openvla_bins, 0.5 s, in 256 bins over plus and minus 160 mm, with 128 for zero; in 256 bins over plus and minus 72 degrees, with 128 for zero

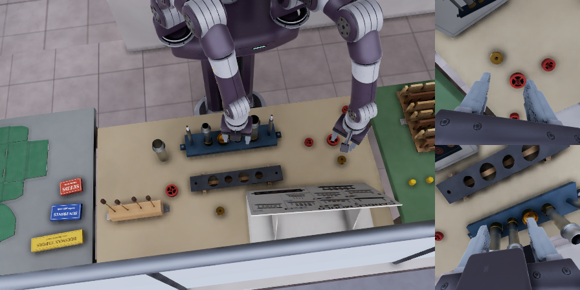R 64 -23 1317, 5 39 92, -99 -8 9, 62. L 426 -12 1335, 5 40 92, -80 -53 27, 54. Base. Camera 2162, -5 -40 -91

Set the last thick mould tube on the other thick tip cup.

127 128 128 128 128 128 167 127 128 128 128 128 128 147 126 141 124
